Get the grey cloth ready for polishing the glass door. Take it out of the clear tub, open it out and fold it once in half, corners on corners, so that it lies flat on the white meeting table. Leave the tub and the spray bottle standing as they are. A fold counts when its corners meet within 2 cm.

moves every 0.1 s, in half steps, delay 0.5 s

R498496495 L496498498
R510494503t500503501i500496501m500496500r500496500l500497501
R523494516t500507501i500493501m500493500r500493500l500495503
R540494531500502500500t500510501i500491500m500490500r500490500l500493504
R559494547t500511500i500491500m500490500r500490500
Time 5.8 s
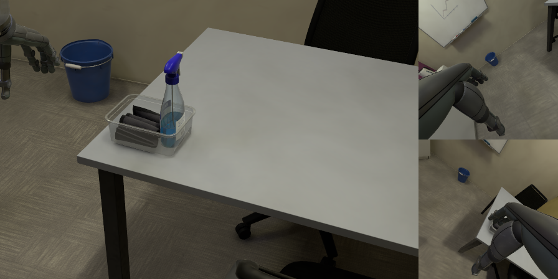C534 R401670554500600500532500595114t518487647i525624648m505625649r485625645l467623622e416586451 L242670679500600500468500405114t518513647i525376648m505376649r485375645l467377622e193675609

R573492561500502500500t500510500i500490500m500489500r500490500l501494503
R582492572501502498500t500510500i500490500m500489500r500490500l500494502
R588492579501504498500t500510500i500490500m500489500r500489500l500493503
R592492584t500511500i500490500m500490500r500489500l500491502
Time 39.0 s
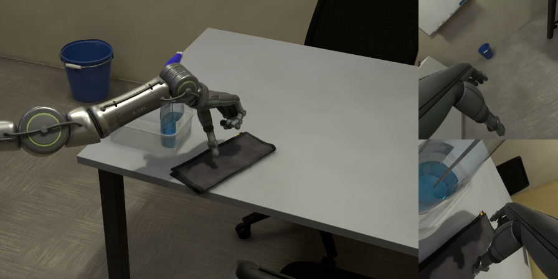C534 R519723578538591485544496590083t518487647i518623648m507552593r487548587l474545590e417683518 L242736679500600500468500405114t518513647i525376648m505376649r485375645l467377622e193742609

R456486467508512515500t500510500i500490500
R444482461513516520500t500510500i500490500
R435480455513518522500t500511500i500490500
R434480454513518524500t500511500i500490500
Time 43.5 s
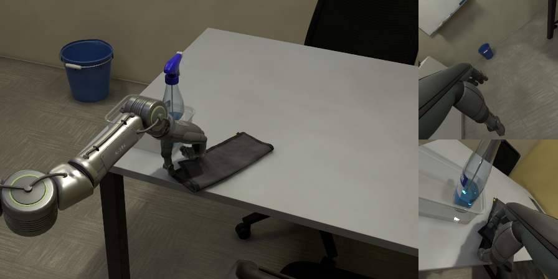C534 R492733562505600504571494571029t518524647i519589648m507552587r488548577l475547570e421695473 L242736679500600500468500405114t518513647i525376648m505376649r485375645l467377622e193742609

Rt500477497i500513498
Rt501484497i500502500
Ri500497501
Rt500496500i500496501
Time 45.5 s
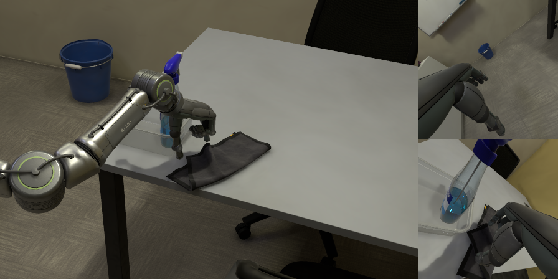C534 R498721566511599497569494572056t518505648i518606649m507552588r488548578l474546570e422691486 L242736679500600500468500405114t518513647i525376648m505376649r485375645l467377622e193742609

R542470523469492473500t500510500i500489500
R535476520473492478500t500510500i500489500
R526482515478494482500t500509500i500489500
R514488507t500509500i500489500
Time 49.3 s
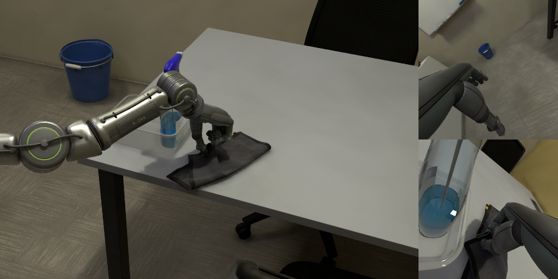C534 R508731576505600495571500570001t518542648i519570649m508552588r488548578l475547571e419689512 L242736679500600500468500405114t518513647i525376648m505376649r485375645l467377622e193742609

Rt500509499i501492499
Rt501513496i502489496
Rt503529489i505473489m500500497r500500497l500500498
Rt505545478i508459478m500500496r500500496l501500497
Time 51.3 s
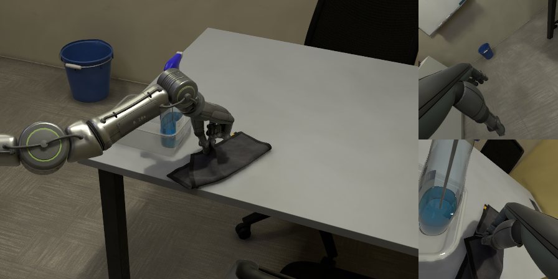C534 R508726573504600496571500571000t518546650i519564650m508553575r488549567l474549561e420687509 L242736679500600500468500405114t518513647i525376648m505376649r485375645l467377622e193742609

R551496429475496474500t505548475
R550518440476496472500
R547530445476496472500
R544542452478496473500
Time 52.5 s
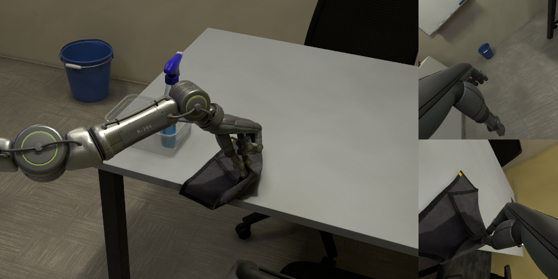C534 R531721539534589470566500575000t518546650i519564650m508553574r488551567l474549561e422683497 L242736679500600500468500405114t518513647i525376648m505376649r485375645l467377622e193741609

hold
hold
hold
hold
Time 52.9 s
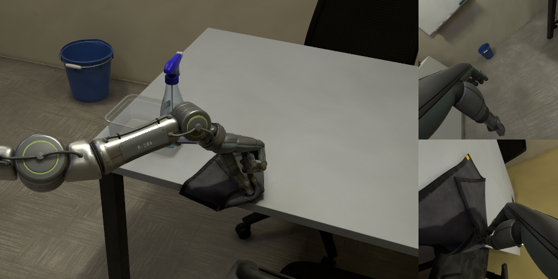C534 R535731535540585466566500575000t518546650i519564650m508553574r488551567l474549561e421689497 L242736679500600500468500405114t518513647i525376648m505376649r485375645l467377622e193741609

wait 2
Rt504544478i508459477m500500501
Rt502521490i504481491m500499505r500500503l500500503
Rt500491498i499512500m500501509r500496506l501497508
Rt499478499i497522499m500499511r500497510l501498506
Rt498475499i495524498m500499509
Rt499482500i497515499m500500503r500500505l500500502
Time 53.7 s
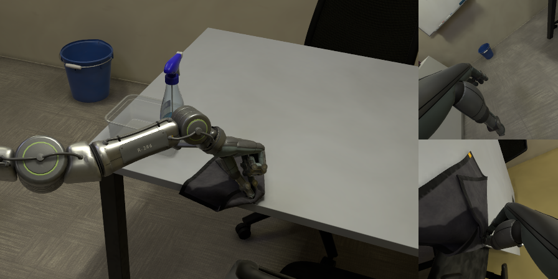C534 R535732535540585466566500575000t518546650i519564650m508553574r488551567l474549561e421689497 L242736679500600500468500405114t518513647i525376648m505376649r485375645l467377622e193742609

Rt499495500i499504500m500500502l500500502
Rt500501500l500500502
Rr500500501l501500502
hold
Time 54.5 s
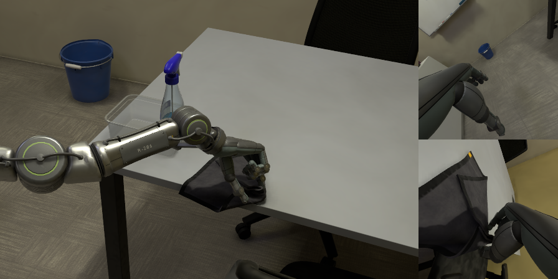C534 R535732535540585465566500575029t518524648i517588649m508552588r488548578l474547569e421689497 L242736679500600500468500405114t518513647i525376648m505376649r485375645l467377622e193741609

R487450503t500494500i500505500
R480430508504506502500t500491500i500509500
R473426513509514504500t500489500i500510500
R469444518516524508500t500489500i500511500
R468466520521530511500t500489500i500511500
R466486519522532513500t500490500i500510500
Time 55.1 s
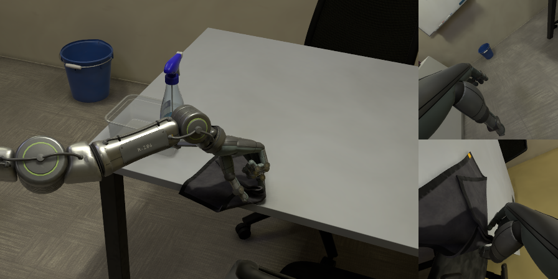C534 R534730535540585465566500575029t518523648i518589649m508552588r488548579l475546571e421689497 L242736679500600500468500405114t518513647i525376648m505376649r485375645l467377622e193742609

R468490520522532513500
R466490519522532513500
R467488517523534512500
R467490517523534512500
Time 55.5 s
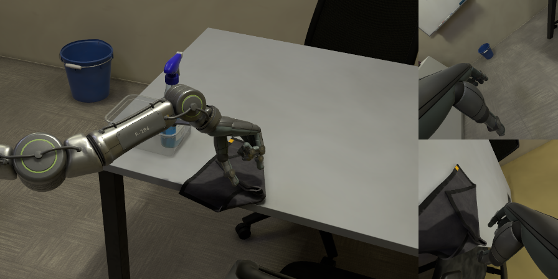C534 R530719538534588467573497569049t518510648i518602649m508552589r488548579l475546571e422686495 L242736679500600500468500405114t518513647i525376648m505376649r485375645l467377622e193741609

R467490517522534513500
R467492517522532513500
R467490517522532513500
R467490517523532512500
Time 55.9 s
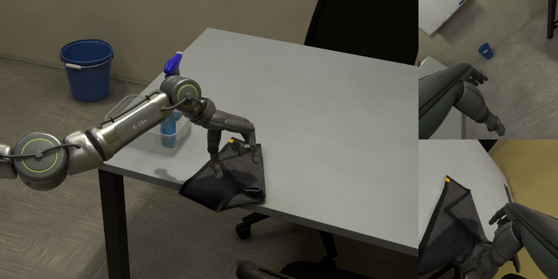C534 R524718542521595475585495552061t518502648i517610649m508552589r488548579l475546571e422686495 L242736679500600500468500405114t518513647i525376648m505376649r485375645l467377622e193741609

R468490515521530511500
R473492513517526511500
R478494509513520509500
hold
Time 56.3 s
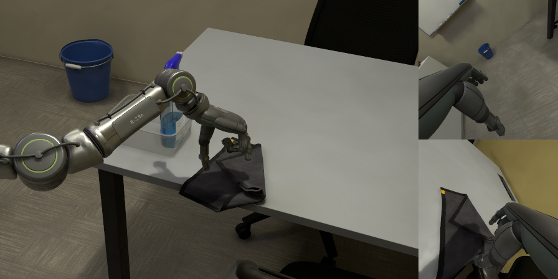C534 R518718546510598486594495533061t518502648i517610649m508552589r488548579l475546571e422686495 L242736679500600500468500405114t518513647i525376648m505376649r485375645l467377622e193741609

hold
R496496498
hold
hold
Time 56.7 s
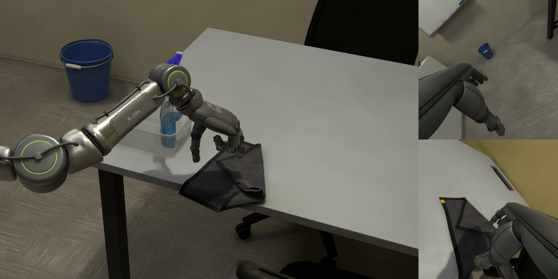C534 R513717550501600498599499514061t518502648i517610649m508552589r488548579l475546571e422686495 L242736679500600500468500405114t518513647i525376648m505376649r485375645l467377622e193741609

R492510494499506506500
R488526488501510512500
R487544485500512513500
R491552487501510512500
R493552492
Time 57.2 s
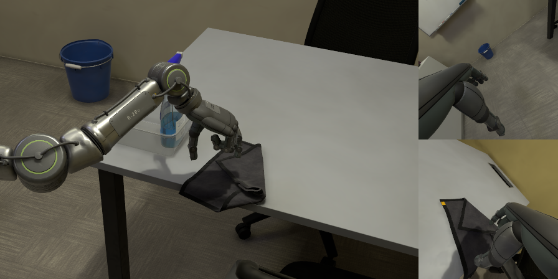C534 R512716550500600499599500512061t518502648i517610649m508552589r488548579l475546571e422686494 L242736679500600500468500405114t518513647i525376648m505376649r485375645l467377622e193741609

R496544496
R498534490
R502522479
R505510458
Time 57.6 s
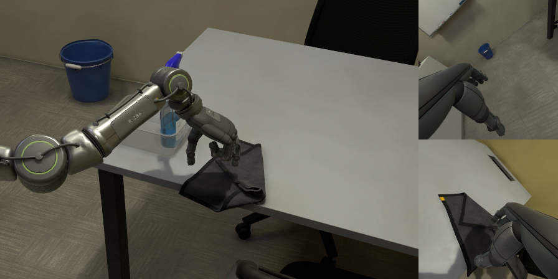C534 R511723549493600500600507506061t518502648i517610649m508552589r488548579l475546571e422688495 L242736679500600500468500405114t518513647i525376648m505376649r485375645l467377622e193742609

R510500440
R512498430500500500500
R515496425
R515496425
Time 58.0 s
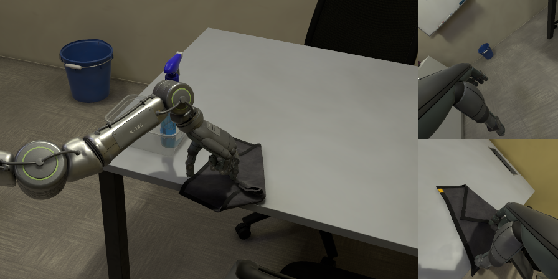C534 R510730548491600500600509505061t518502648i517610649m508552589r488548579l475546571e421691495 L242736679500600500468500405114t518513647i525376648m505376649r485375645l467377622e193741609

R515496425
R515496425
R513492428
R511468441
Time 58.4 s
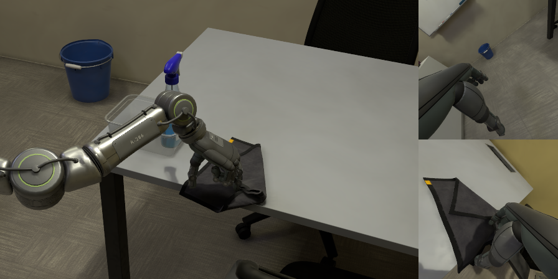C534 R513731538491600500600509505061t518502648i518610649m508552589r488548579l475546571e422690487 L242736679500600500468500405114t518513647i525376648m505376649r485375645l467377622e193741609

R505442462
R497426501501500498500
R488428537500500496500
R481450573499500493500
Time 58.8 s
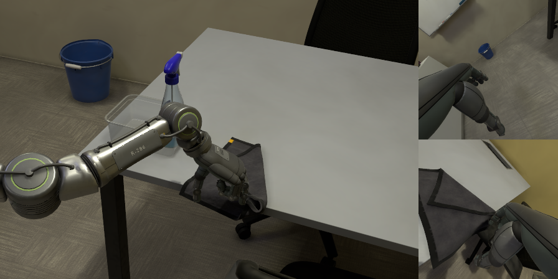C534 R516731525491600500600509505061t518502648i518610649m508552589r488548579l475546571e422687477 L242736679500600500468500405114t518513647i525376648m505376649r485375645l467377622e193741609

R478476598500500491500
R476494611500500491500
R476498611500500491500
R478496594
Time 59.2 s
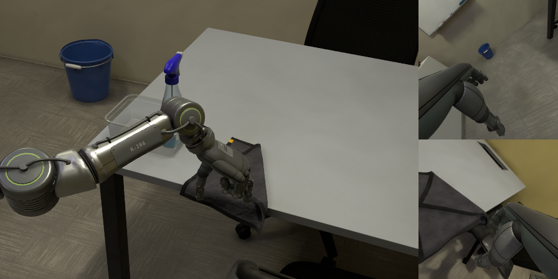C534 R517722520492600500600508505061t518502648i518610649m508552589r488548579l475546571e423681473 L242736679500600500468500405114t518513647i525376648m505376649r485375645l467377622e193741609

R482496572501500494500
R488496541
hold
hold
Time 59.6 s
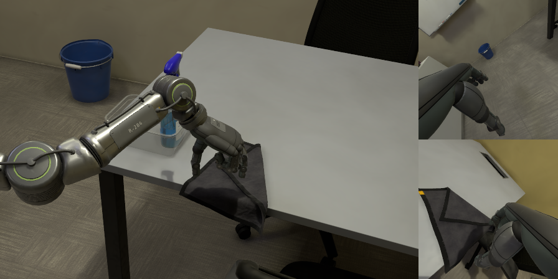C534 R514718537497600500600503505061t518502648i518610649m508552589r488548579l475546571e423683483 L242736679500600500468500405114t518513647i525376648m505376649r485375645l467377622e193742609

hold
hold
hold
hold
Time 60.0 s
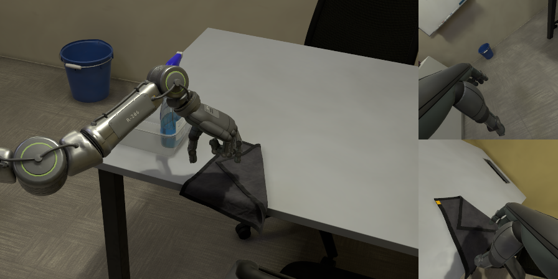C534 R512718549500600500600500505061t518502648i518610649m508552589r488548579l475546571e422687494 L242736679500600500468500405114t518513647i525376648m505376649r485375645l467377622e193742609

hold
hold
hold
hold
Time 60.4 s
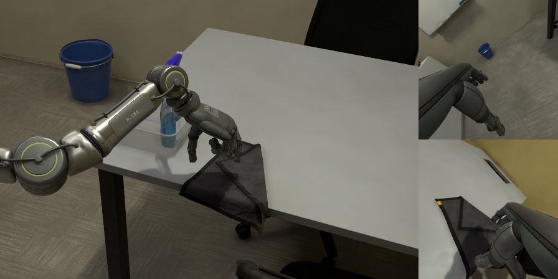C534 R512718549500600500600500505061t518502648i518610649m508552589r488548579l475546571e422687494 L242736679500600500468500405114t518513647i525376648m505376649r485375645l467377622e193742609

R498504495503508499500
R499510493504516497500
R499518493505524498500
R499520493508528497500
R496522494508530497500
R497522492508530497500
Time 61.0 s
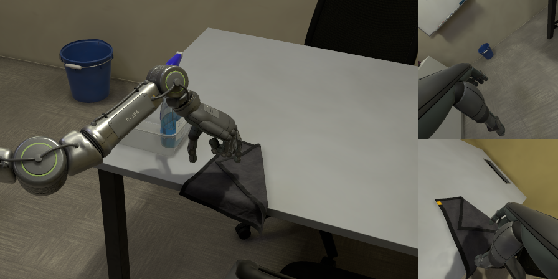C534 R512718549500600500600500504061t518502648i518610649m508552589r488548579l475546571e422688494 L242736679500600500468500405114t518513647i525376648m505376649r485375645l467377622e193742609

R497524492508532497500
R497526492508530497500
R496532494506526496500
R496536496504518497500
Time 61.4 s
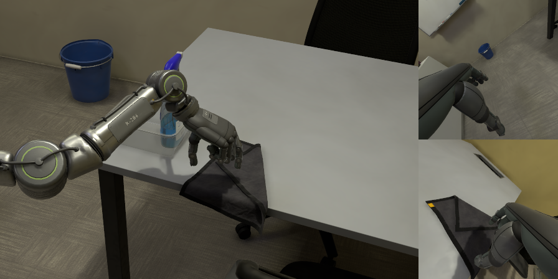C534 R512722548502600504599499490061t518502648i518610649m508552589r488548579l475546571e422690494 L242736679500600500468500405114t518513647i525376648m505376649r485375645l467377622e193741609

R497540496
R499536497
R500524496500494500500
R502508496497484501500
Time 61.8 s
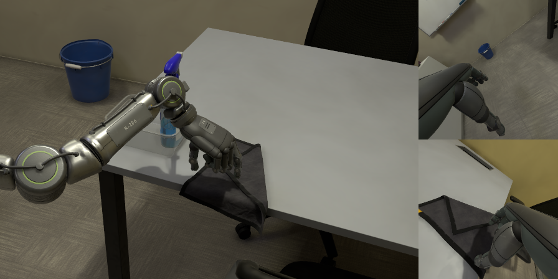C534 R513728547505600509595498469061t518502648i518610649m508552589r488548579l475546571e421694494 L242736679500600500468500405114t518513647i525376648m505376649r485375645l467377622e193741609

R506506496493474501500
R510504498490464502500
R514504498488460501500
R516504499486458502500t498502501i501499500
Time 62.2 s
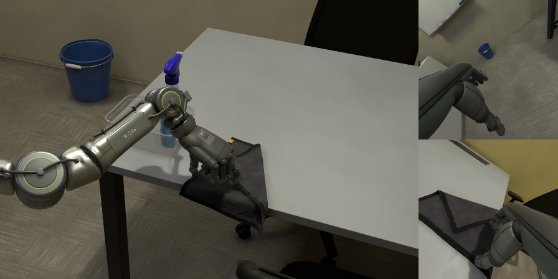C534 R513734547506599509594498466061t518501648i517610649m508552589r488548579l475546571e420697494 L242736679500600500468500405114t518513647i525376648m505376649r485375645l467377622e193741609

R517504502484458501500t497502501
R516506504483458498500
R516506508481458497500
R516506508479458496500t499502500i501499500
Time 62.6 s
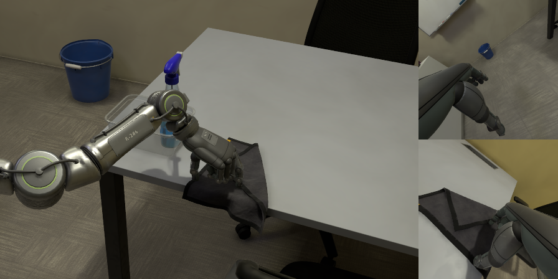C534 R514734547503600506598498481063t519500648i517610649m508552589r488548579l475546571e420696494 L242736679500600500468500405114t518513647i525376648m505376649r485375645l467377622e193742609

R518506509477460493500t500508501i501492501m500500498r500500498l500500499
R519506507478462491500t501515501i501486501m500500496r500500496l500500497
R519506507476464490500t501515500i501486500l501500497
R520508505474464489500t501509500i501493500m500500496r500500496l501501497
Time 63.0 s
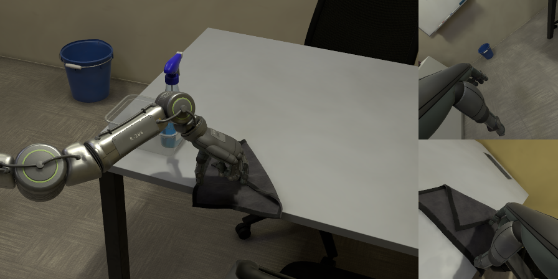C534 R517734547502600497600498506063t518500648i518609649m508552589r488548579l475546571e421694496 L242736679500600500468500405114t518513647i525376648m505376649r485375645l467377622e194742609

R517510506473466487500t501506499i500496499m500500496r500500497l501501497
R518510504471468486500t501506499i500496499m500500496r500500497l500501497
R516510504470468483500i500498500m500500496r500501497l500500497
R516510504471468481500t501505500i500499500m500500498l500501499
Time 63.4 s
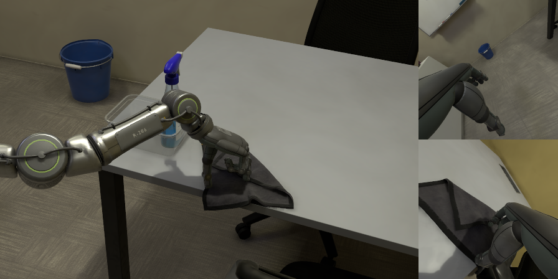C534 R522734548508598483595498532047t517509649i518597650m508552585r488548576l475546568e420690504 L242736679500600500468500405114t518513647i525376648m505376649r485375645l467377622e194742609

R515510501474468480500i500499500m500500501r499502500l500500501
R516510499478466482500m500500503r499501502l500500502
R515508496481464484500t501502500m500500504r500500503l500499502
R513508495483462485500l501499502
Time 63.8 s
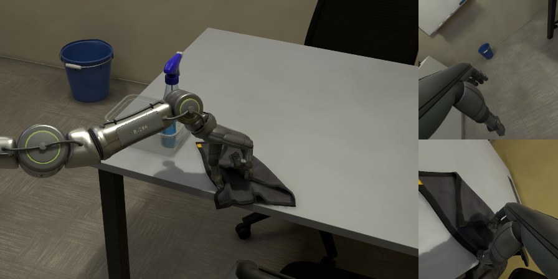C534 R525734548518594471587498549038t517515648i518590649m508552581r489548572l475547565e419689509 L242736679500600500468500405114t518513647i525376648m505376649r485375645l467377622e194742609

R512508495487460485500m500500503r500500502l501500502
R509508496489458486500r500500502
R507506495491458487500t501501500l500500502
R506506496493458487500m500500501
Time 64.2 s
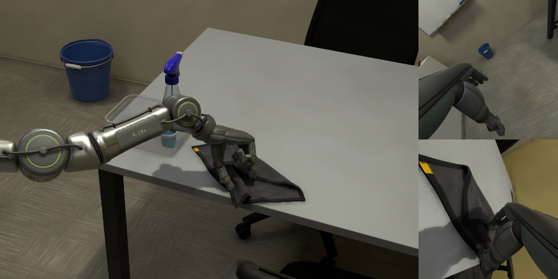C534 R529734549535586462576498565034t516518648i518587648m508552582r488549572l474548566e419692509 L242736679500600500468500405114t518513647i525376648m505376649r485375645l467377622e194741609

R508508497495456488500r500500501
R506506496496456489500m500500501
R504506496496456489500
R504506493496458491500
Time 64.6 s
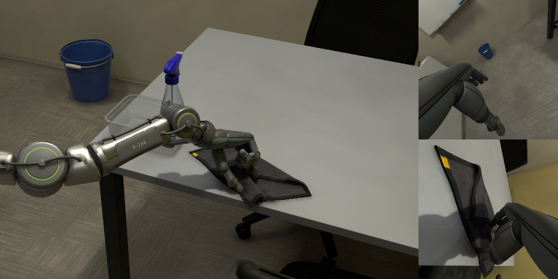C534 R533734549553578467555498583033t516519647i517587648m508552585r488549576l475547568e420696499 L242736679500600500468500405114t518513647i525376648m505376649r485375645l467377622e194741609

R503506495497464492500i501501501
R500506496498472495500m500500501
R499504497499482497500
Rt502501501
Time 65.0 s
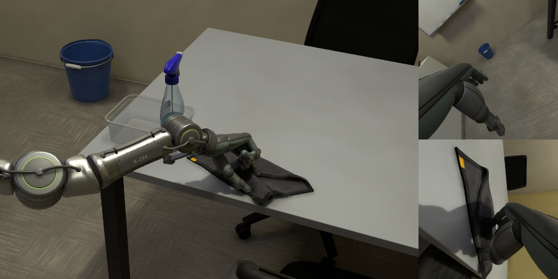C534 R535734549566573480531498595032t516520647i517587648m508552586r488549576l474547569e420697493 L242736679500600500468500405114t518513647i525376648m505376649r485375645l467377622e193741609

hold
Ri500501500
Rt501501500i501500500
R496504498500500500500r500499501
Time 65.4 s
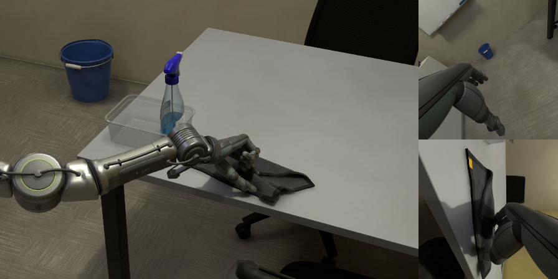C534 R536735549571570491515498599032t516520647i517587649m508552586r488549576l474547569e421696491 L242736679500600500468500405114t518513647i525376648m505376649r485375645l467377622e193741609

R497504501t501496500i500507501l500500501
R496504503t501485501i500518502m500500501r500500502
R498504504t502478500i501525501m500500502l501500502
R498504504t502480499i501522499r500500501
R498502504t503485498i502515498
R498502504t504490499i502509499
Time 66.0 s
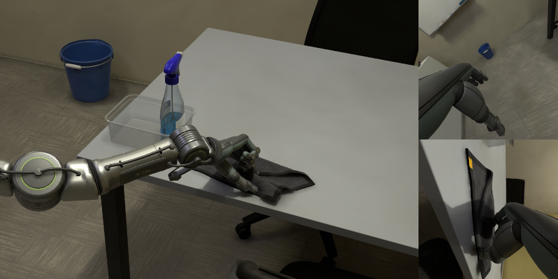C534 R536734549572569492513498599031t516520648i517587649m508552587r488548577l474547569e421695491 L242736679500600500468500405114t518513647i525376648m505376649r485375645l467377622e193741609

R497500505t505493499
Ri502505499
R496502503t503501501i501501500
Rt502513502i501490502m500500498r500500498l500500498
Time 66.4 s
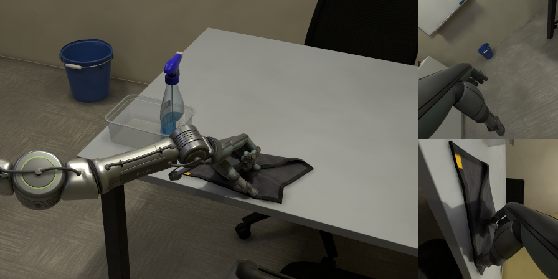C534 R536735550572569492513498599061t515502648i517610650m508552588r488548579l475547571e421695492 L242736679500600500468500405114t518513647i525376648m505376649r485375645l467377622e193741609

R494502499501498503500t502521502i501481502m500500496r500500496l500500497
R491502496t502526501i501475502
R487504494501496503500t502517500i501483500m500500496r500500496l501500497
R487506491499494502500t502507499i501493499m500500496r500500497l501501497
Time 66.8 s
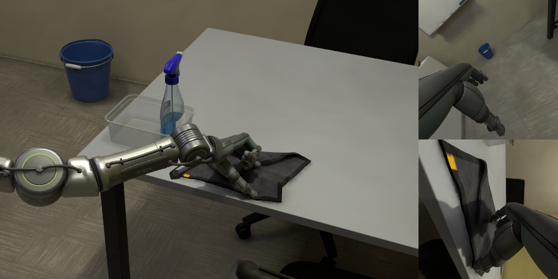C534 R537735551572569492513498599072t517494647i518617649m508552589r488548579l475547571e421695494 L242736679500600500468500405114t518513647i525376648m505376649r485375645l467377622e193741609

R485508490498490504500t502502499i501496499m500500496r500500497l501501497
R484508488500490504500t502509498i501489498m500500496r500500497l500501497
R484508488500490504500t502506499i501491499m500500496r500501497l500500497
R484508488500492504500t502504500i502494499m500501497r499501498l500501498
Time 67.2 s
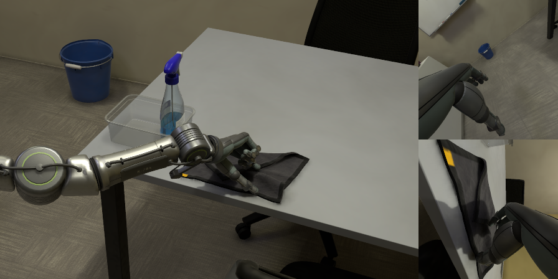C534 R536734551571570493512498599046t516513649i517601651m508552585r489548575l475547569e421694494 L242736679500600500468500405114t518513647i525376648m505376649r485375645l467377622e193741609

R487510491498492504500i502497500m500501500r499502500
R488510492498494504500m500500503r499501502l500500502
Ri501498500m500499504r500500503l500499503
Rm500499504r500499503l500499503
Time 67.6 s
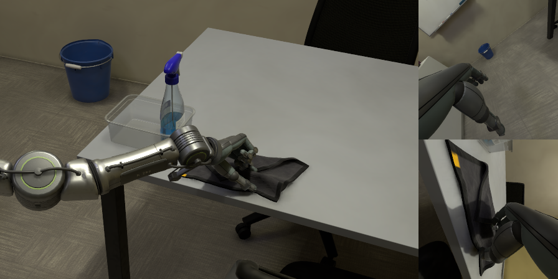C534 R534735550571571497508497600032t516522648i517593650m508552580r489548572l475548565e421695491 L242736679500600500468500405114t518513647i525376648m505376649r485375645l467377622e193741609

Rm500500504r500500503l501499503
hold
Ri502498500m500500502r500500502
Rt503498500i502499500m500500502l500500501
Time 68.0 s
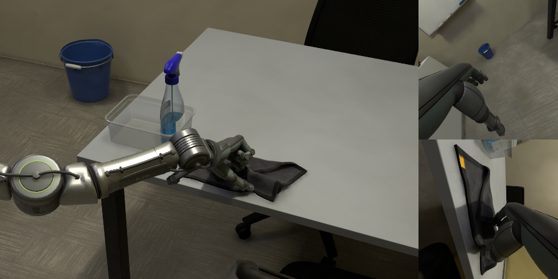C534 R533735549570571500503497600026t516527647i517589649m508553579r488549571l475549563e421695488 L242736679500600500468500405114t518513647i525376648m505376649r485375645l467377622e193741609

R495508497t502491501i501505501r500499502l500500501
R495506497t502478502i501518502m500500503r500500502l500500502
R496504498t503470501i501525501r500500502
R496504498t503474499i502523499m500500502r500500502l500500502
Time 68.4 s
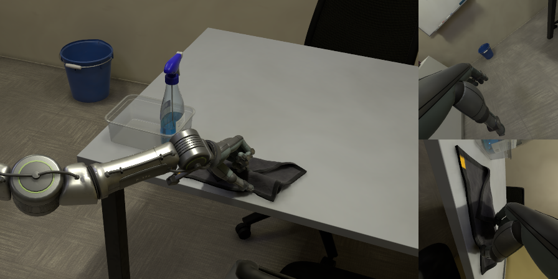C534 R532735549570572500503497600025t515527647i516589649m508552584r488549575l475547568e421695487 L242736679500600500468500405114t518513647i525376648m505376649r485375645l467377622e194742609

Rt505481498i503516498
Rt506488498i503510498l501499501
R496502498t507491499i504506499
Rt505498500i502502500
Rt503509502i501493502m500500499r500500498l500500499
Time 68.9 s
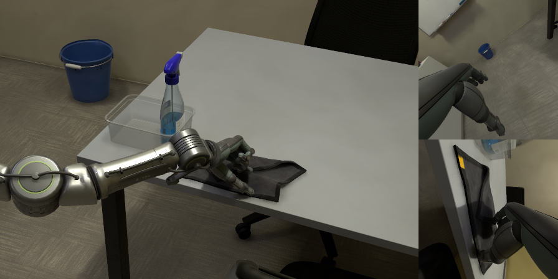C534 R532735548570572500503497600052t514508649i516605651m508552587r488548577l474547570e421695487 L242736679500600500468500405114t518513647i525376648m505376649r485375645l467377622e194742609

Rt502518503i501484503m500500496r500500496l500500497
Rt503527502i502475503l501500497
Rt503526501i502474502m500500496r500500496l501501497
Rt503515500i502484501m500500496r500500497l501501497
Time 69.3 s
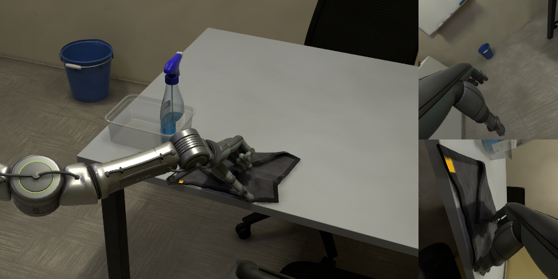C534 R532735548570572500503498600076t515492647i517619649m508552588r488548579l475546571e421695487 L242736679500600500468500405114t518513647i525376648m505376649r485375645l467377622e193741609

Rt502501499i501496499m500500496r500500497l501501497
Rt502494499i501503498m500500496r500501497l500501497
Rt502499498i502497497m500500496r500501497l500500497
Rm500500496r500501497l500500497
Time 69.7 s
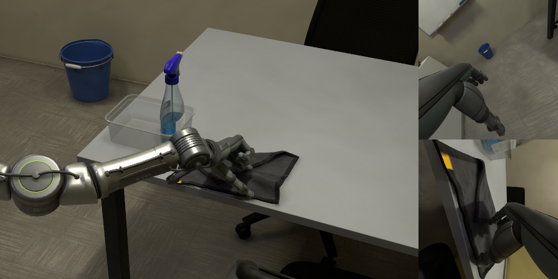C534 R532734549570572500503497600054t515507650i517607651m508552585r488548575l475546568e421695487 L242736679500600500468500405114t518513647i525376648m505376649r485375645l467377622e193741609

Rt502505499i501493499m500501497r499501497l500501498
Ri501494500m500501500r499502499
Rm500500502r499501501l500501501
Rm500500504r500500503l500499503
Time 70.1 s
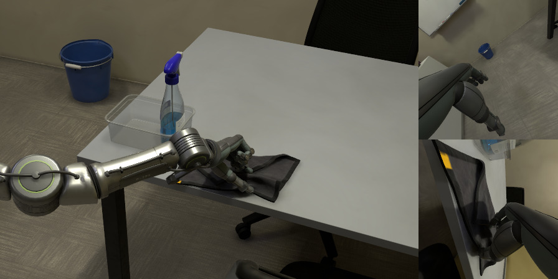C534 R532734549570572500502497600037t516519649i517597651m508552580r489548572l475548565e421695487 L242736679500600500468500405114t518513647i525376648m505376649r485375645l467377622e193741609

Rt502501500m500499504r500499504l501499503
R496502494t502500500i501498500m500500504l501499503
R496500489m500500504r500499503l501499503
R497496483m500500503r500499503
